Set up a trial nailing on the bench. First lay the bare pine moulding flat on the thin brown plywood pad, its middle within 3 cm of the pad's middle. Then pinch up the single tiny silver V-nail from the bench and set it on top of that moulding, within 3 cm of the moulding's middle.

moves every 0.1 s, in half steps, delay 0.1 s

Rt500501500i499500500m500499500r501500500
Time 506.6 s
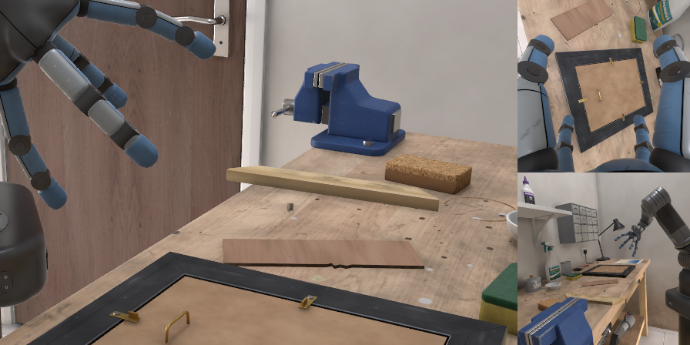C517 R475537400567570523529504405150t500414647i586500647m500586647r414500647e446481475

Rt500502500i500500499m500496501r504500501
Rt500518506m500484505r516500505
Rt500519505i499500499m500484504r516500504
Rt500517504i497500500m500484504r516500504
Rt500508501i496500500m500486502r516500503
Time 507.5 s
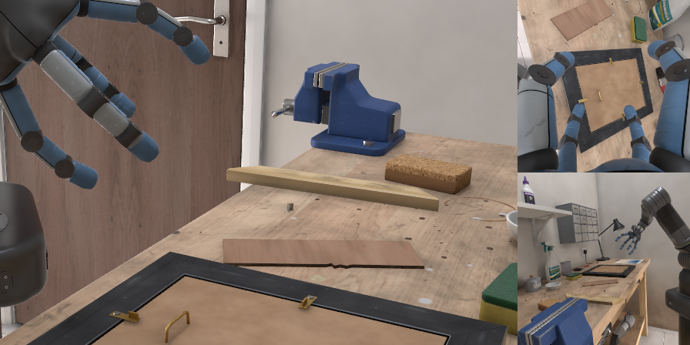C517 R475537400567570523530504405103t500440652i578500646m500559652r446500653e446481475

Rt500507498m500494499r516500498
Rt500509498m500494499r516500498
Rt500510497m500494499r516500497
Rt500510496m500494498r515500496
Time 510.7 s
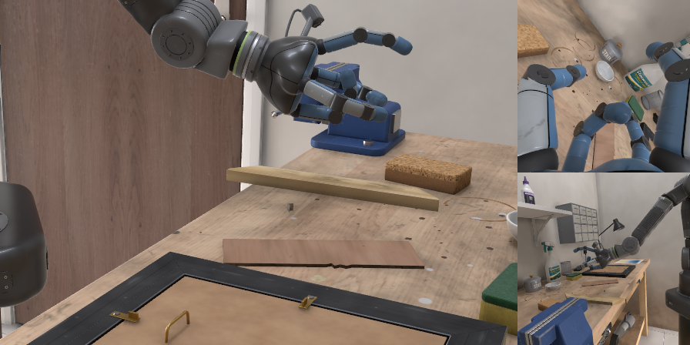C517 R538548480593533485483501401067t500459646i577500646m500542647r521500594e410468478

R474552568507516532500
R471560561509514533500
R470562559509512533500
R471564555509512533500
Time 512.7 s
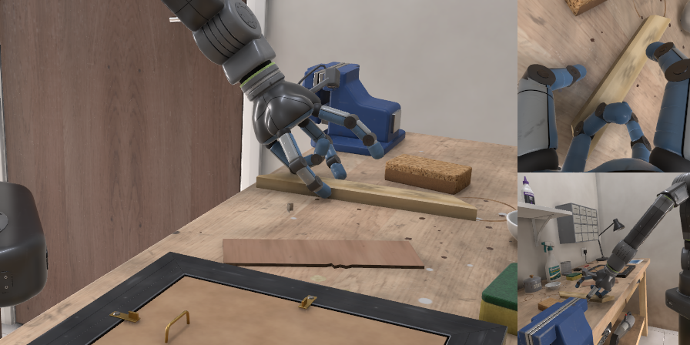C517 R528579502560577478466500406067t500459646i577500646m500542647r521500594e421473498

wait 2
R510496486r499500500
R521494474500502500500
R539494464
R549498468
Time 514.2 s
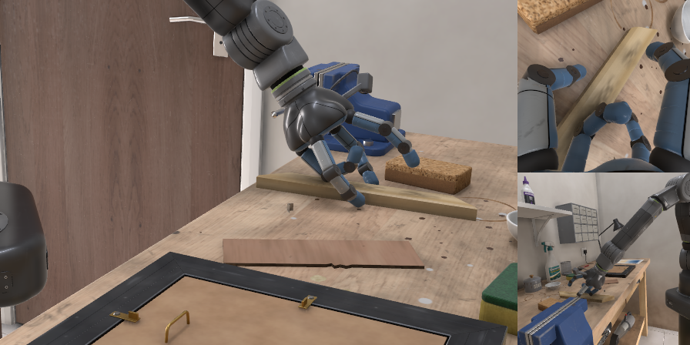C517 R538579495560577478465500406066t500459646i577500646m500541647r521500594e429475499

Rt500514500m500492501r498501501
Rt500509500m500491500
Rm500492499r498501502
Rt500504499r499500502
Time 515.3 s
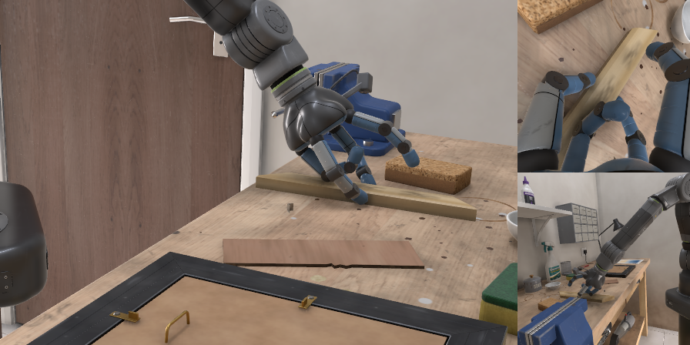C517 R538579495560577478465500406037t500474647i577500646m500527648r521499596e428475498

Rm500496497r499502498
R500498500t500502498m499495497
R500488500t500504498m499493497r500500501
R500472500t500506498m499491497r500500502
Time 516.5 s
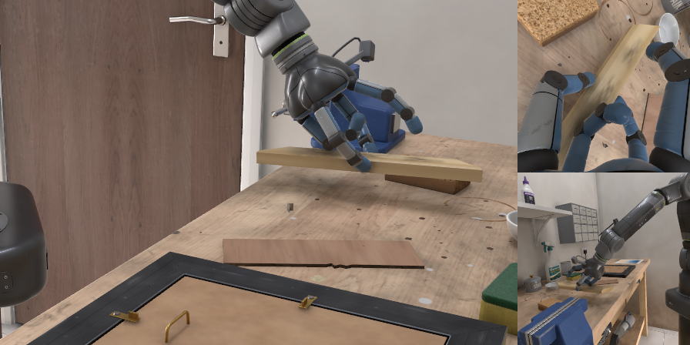C517 R538568495560577478465500406039t500473647i577500646m502528648r521500594e424472493

Rt500507498m499488495
R497500497500498500500
R480498487500492500500
R457494471500486500500t500503499m497499499
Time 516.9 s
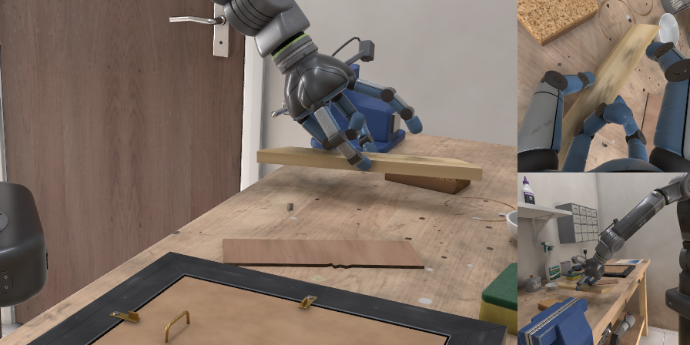C517 R538568495560577478466500406037t500472647i577500646m501526647r521500594e423472493

R430488455500478500500t500505497m496499498
R413486443500472500500t500507497m496499498
R411488426500468500500t500508496m498496497
R420490411500470500500t500507497m501492497
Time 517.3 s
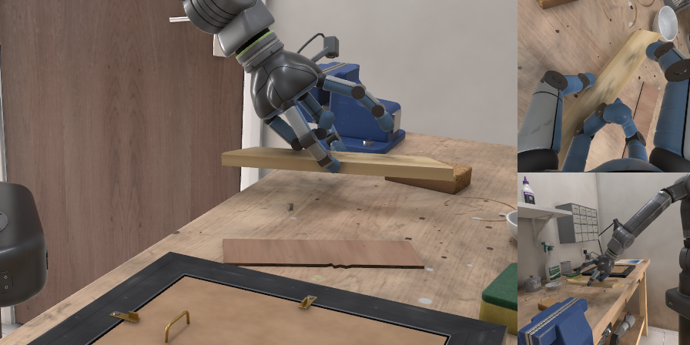C517 R525566487563577487480500402038t500475646i577500646m497529647r521500594e413468482

R441496394500478500500t500506498m505489497
R459498386500484500500
R475504379500488502500
R485508379500488502500
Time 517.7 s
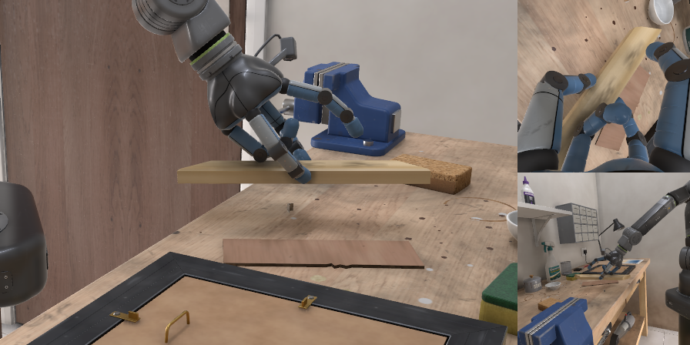C517 R515565468565576496494500400038t500475646i577500646m500528647r521500594e398469465

R501520389500490502500e495530400
R516534405500490500500e515534403
R529550431500492500500
R531556454500494502500
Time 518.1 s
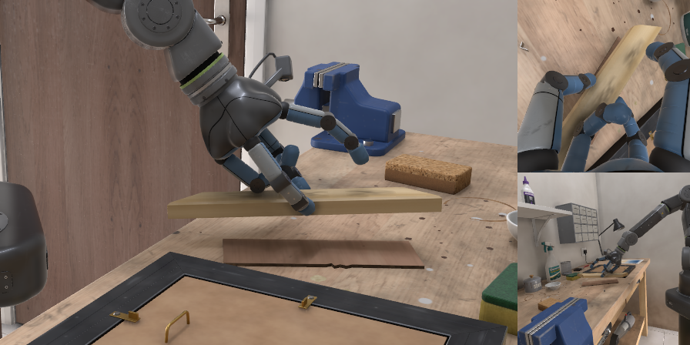C517 R516569449564576501501500400038t500475646i577500646m501528647r521500594e395474447

R524550477
R511536490
R501520496
hold
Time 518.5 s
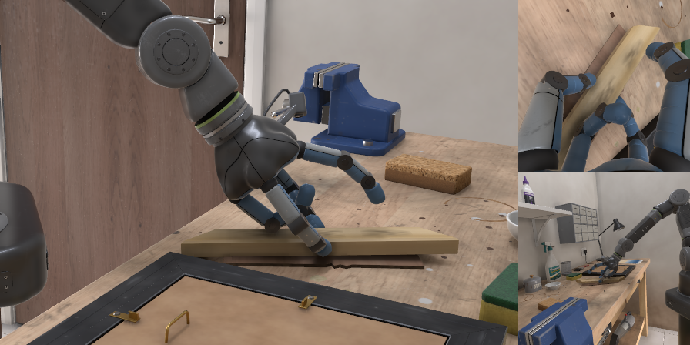C517 R519577445564577502503500400038t500475646i577500646m501528647r521500594e404476441

hold
R500500500t500500501m498496499
Rm497494500r500500501
Rt500488500i492500501m499506500
Rt500490497i484500502m500507499
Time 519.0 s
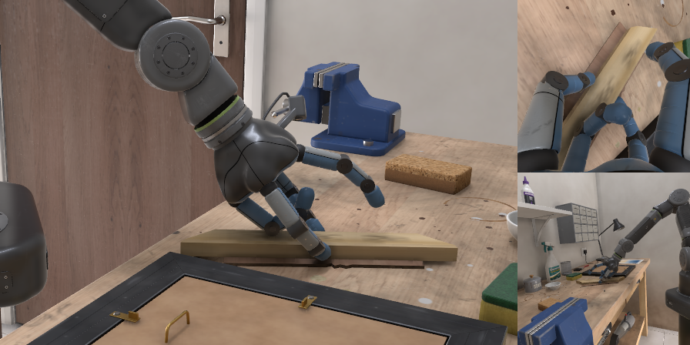C517 R519578444564577502503500400039t500473648i576500646m500528648r521500594e405476442

Rt500492496i484500502m501506498
R500500500500498498500t500494499i484500502m501507500
Rt500498501i484500500m501504500r499500499
Ri484500500m501502501
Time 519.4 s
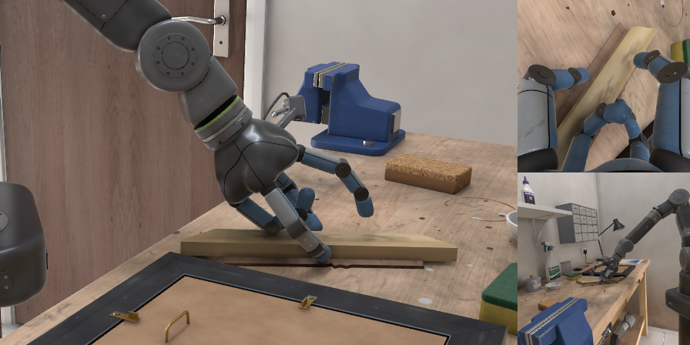C517 R519578444564577502503500400057t500462645i559500649m501535646r521500594e405476441

Rt500501501i484500499r499499499
Ri486500498
Rr499499501
Ri495500499r499500503
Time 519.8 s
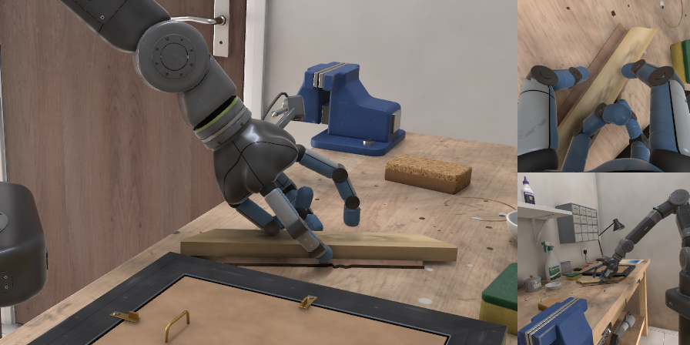C517 R519578444564577503504500400058t500462646i540500647m501536647r520499593e405476441

Rr500501504
Rr500501505
Rr500502504
hold
R500498500r500501499
R500480500r499500496
R500460502500500502500r499499495
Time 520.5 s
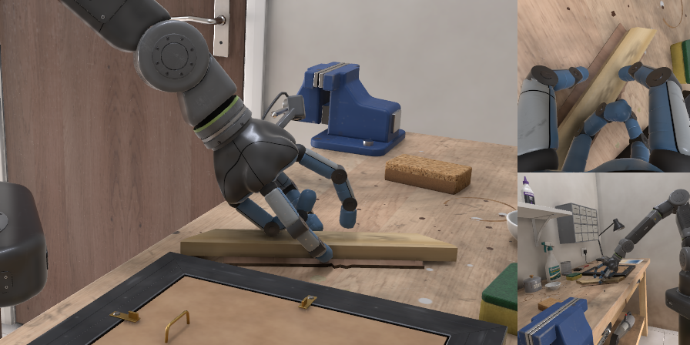C517 R519578445564577502504500400058t500462646i537500647m501536647r521501597e405476441

R500442510498496508500m499500500r500499497
R496440524496492516500r500499500e477510482
R495454538494488525500m499501500
R494474550493484531500
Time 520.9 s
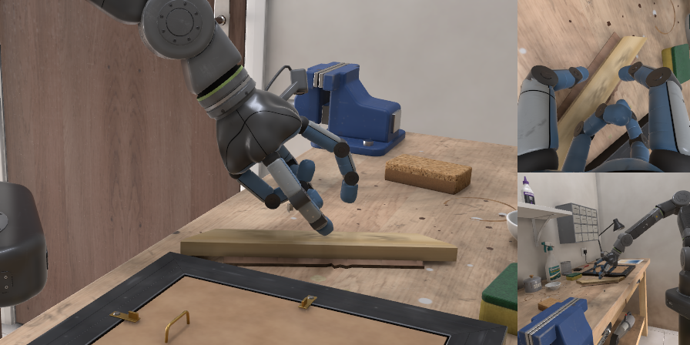C517 R519569446561579503506499400058t500462646i537500647m501536647r520500593e400478438

R495488556492482535500
R493492558491480537500
R493496558491480537500e561510492
R493498556493482537500e569516487
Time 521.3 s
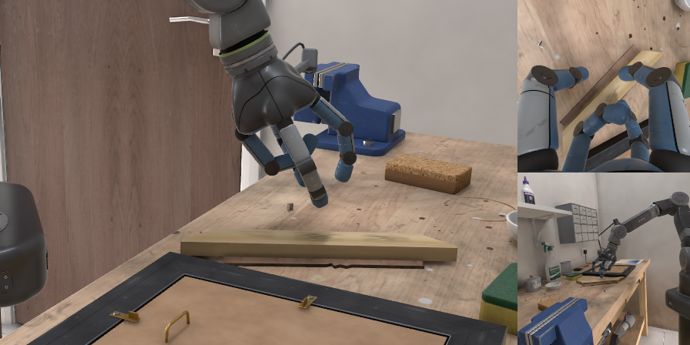C517 R517566456543590504517497401059t500462646i537500647m500537647r520500594e406479437

R493502556494482536500e574518491
R493502556492482535500
R493506556492482535500
R493506554492484535500
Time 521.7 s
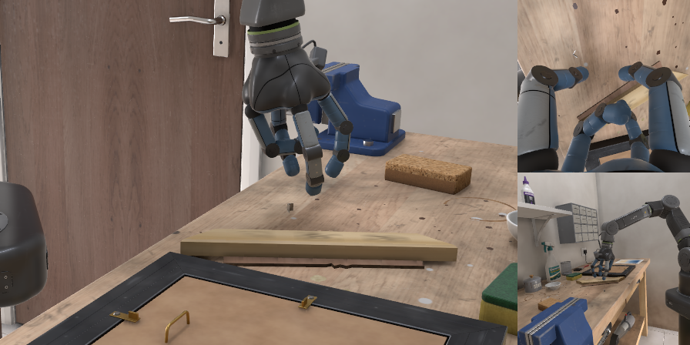C517 R515566466521598504529497404059t500462646i537500647m500537647r520500594e418481436

R496506544493486529500
R497504532495490521500
R498502516
R499500506499498504500
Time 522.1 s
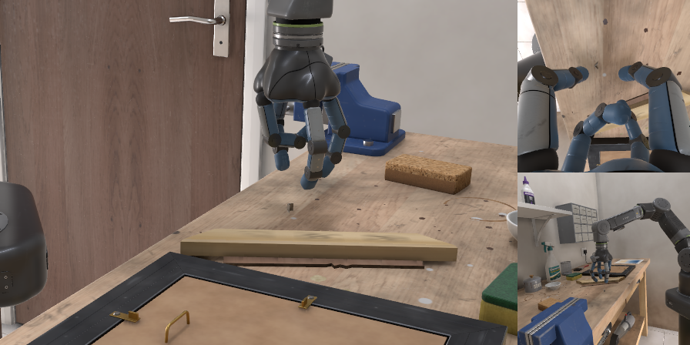C517 R514567474502600500538500407059t500462646i537500647m500537647r520500594e431484438

hold
R500500500
hold
R500502502t500502501i497500500m500496500r490500527
R499510504t500507501i491500500m500491500r460500553
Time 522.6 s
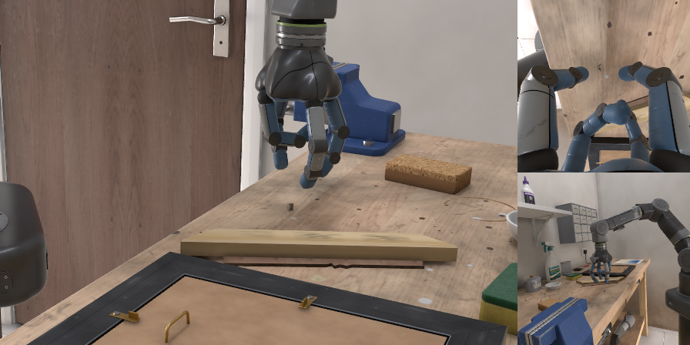C517 R514567475500600500539500408059t500462646i537500647m500537647r520500594e432485438

R500518510t500511501i488500500m500487500
R499522514t500513500i488500500m500487500
R500524516t500505499i497500499m500497499r486500508
R499524512t500508497i489500496m500488495r505500498e509502504
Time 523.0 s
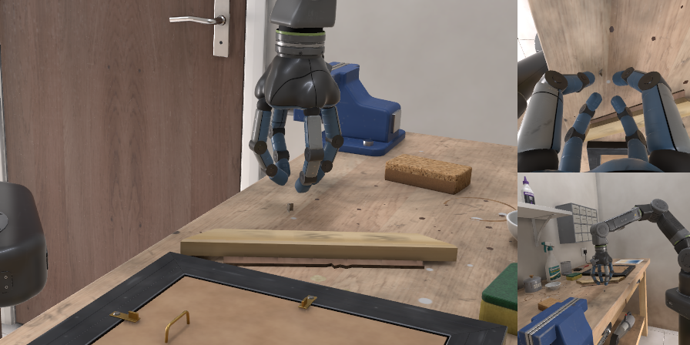C517 R513570477500600500539500408034t500474647i526500647m500525647r483500645e433485438

R500524508t500503500i497500500m500496500r498500501e509502504
R501524506t500504501i497500501e507502504
R501524506t500502501i499500502
R499524504t500508496i488500495m500489495r510500495
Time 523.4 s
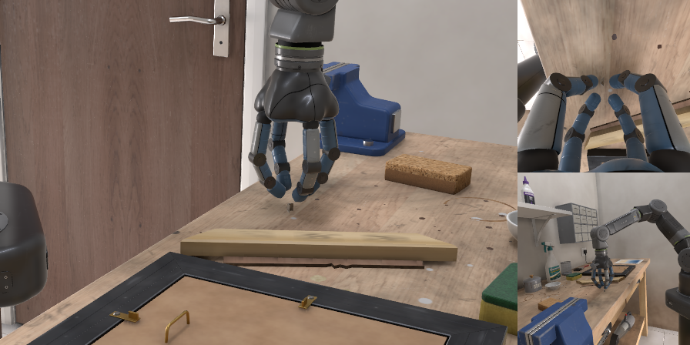C517 R514575479500600500539500408026t500479647i522500646m500520647r482500646e435486439

R500522502t500501500i498500500m499500500r499500500
R500520500
R500518500m500505502
R500514500
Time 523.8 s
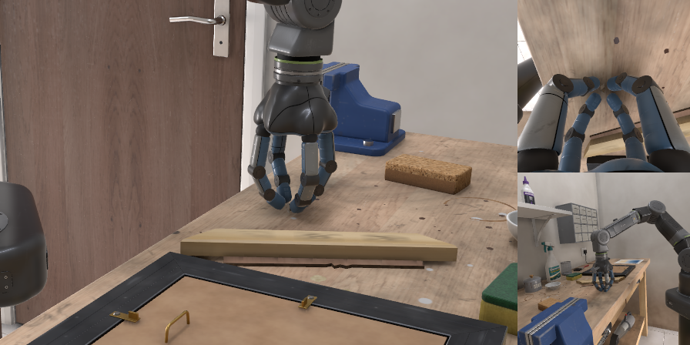C517 R513579479500600500539500408022t500481646i518500646m500519646r482500646e437487438

hold
Ri501500500
hold
Rt500498501i502500501m500501501
Rt500502501i498500501m500498501r502500501
Rt500504500i496500500m500496500r504500500
Rt500505500i495500500m500495500r505500500
Rt500506500i494500500m500494500r506500500
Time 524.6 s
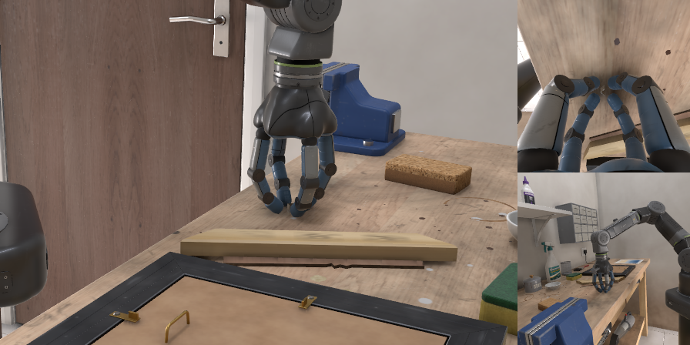C517 R514579479500600500539500408020t500482647i518500647m500519647r482500647e437487438

Rt500505500i495500500m500495500r505500500
Rt500505500i495500500m500495500r505500500
R499506498t500505500i495500500m500495500r505500500
Rt500505500i495500500m500495500r505500500
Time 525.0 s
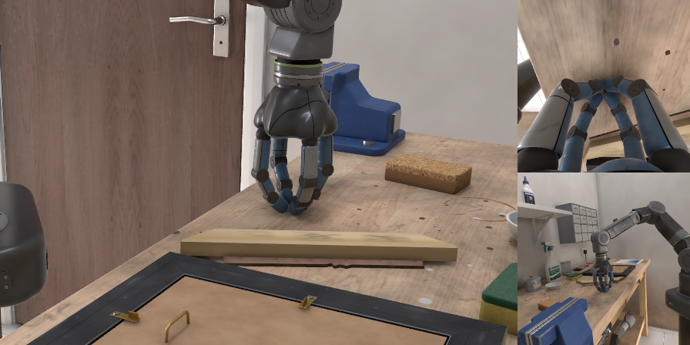C517 R514579479500600500539500408008t500489647i512500647m500512647r488500647e437487438

Rt500501500i499500500m500497500r501500500
Rt500503498i495500497m500495497r505500497
R498506500t500506496i491500495m500492495r509500495
R498498500
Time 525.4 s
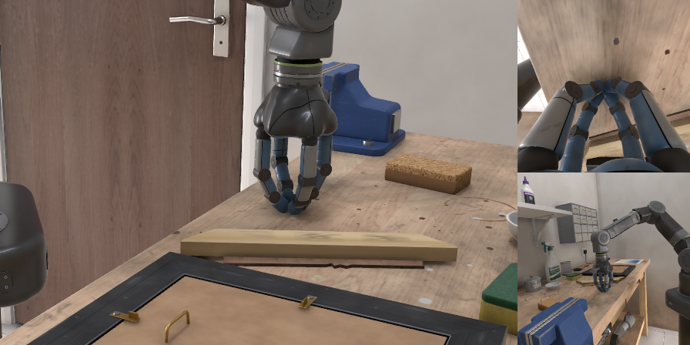C517 R514579479500600500539500408004t500490647i511500647m500510647r489500647e437487438

R500488500t500505497i492500496
R500476500
R500466500
R500462498e488488507
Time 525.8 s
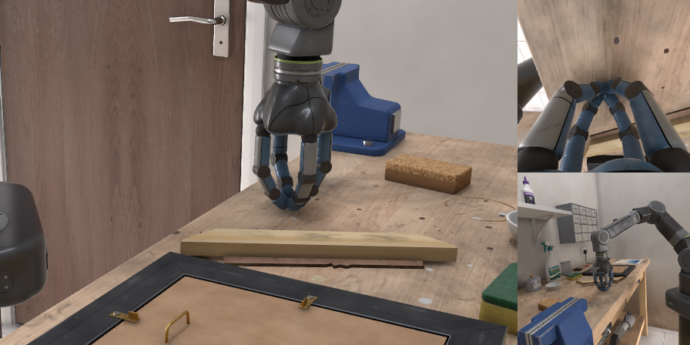C517 R513577479500600500539500408002t500491646i510500647m500509646r490500647e437487438

R500464498e488488509
R500470500
R500478500
R500488500
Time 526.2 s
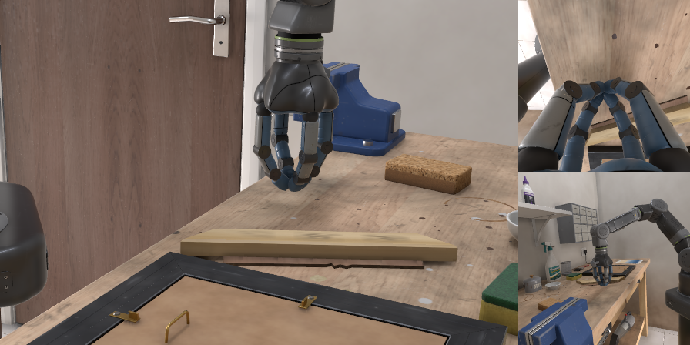C517 R513571479500600500539500408002t500491646i510500647m500509646r490500647e434485439

hold
hold
hold
R505498481
R508494459
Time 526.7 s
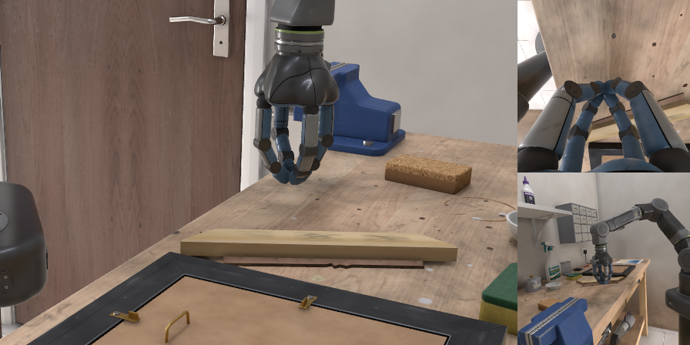C517 R513569479500600500539500408002t500491646i510500647m500509646r490500647e434485439

R514492431i492499496m499494497
R516492415e488510474
R519494404e488512474
R517496401e490514473
